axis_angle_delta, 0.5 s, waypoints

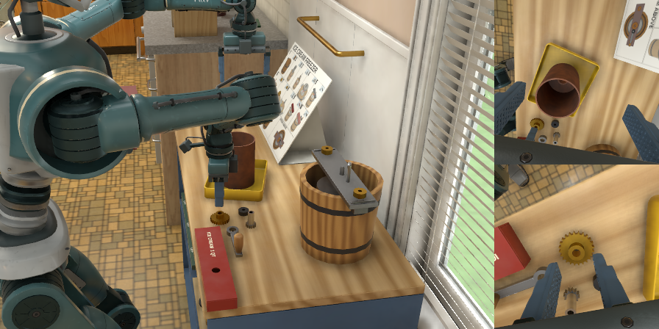R 404 24 68, -1 0 -100, 46 89 0, 37. L 584 244 290, 0 0 -100, 92 -39 0, 110. Base. Camera -91 -1069 786, 41 79 -46, 89 -46 1

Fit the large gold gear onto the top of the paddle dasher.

right position: 0.1 -0.1 -4.3; rotation: 0.03 0.13 -0.99 0.1
left position: 0.0 0.0 0.0
base: 0.0 0.0 0.0
